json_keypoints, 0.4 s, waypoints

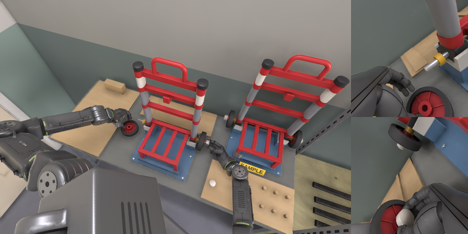R 540 49 75, -15 98 10, 79 18 -58, 18, tips 12 23 104, 20 54 105, 4 51 104, -9 36 47, -19 35 43. L 389 447 72, 4 -13 -99, -96 -27 0, 39, tips 12 -14 104, 20 -65 106, 5 -65 105, -8 -33 55, -18 -33 50. Base. Camera 128 -75 890, 45 34 -83, 61 -79 0
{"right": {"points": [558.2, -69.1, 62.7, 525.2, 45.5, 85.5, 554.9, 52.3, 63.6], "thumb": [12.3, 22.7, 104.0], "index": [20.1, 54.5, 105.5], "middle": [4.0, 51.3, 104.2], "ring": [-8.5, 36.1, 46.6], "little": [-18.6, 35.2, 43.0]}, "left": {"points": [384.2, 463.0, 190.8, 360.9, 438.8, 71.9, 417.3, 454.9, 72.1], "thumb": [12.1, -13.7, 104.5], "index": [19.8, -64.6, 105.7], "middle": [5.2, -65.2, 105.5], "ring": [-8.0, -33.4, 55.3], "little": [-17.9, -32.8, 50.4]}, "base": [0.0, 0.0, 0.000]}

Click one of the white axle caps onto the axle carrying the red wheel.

{"right": {"points": [560.4, -76.6, 63.0, 532.9, 39.2, 81.8, 550.7, 43.4, 68.8], "thumb": [15.3, 47.8, 94.5], "index": [18.1, 40.8, 100.5], "middle": [4.2, 39.2, 98.2], "ring": [-8.6, 36.2, 46.3], "little": [-18.3, 35.1, 43.2]}, "left": {"points": [384.1, 462.9, 190.9, 360.7, 438.8, 72.0, 417.3, 454.9, 72.2], "thumb": [12.1, -13.5, 104.5], "index": [19.7, -63.8, 105.7], "ring": [-8.1, -34.0, 54.6], "little": [-17.8, -32.9, 50.5]}, "base": [0.0, 0.1, 0.000]}
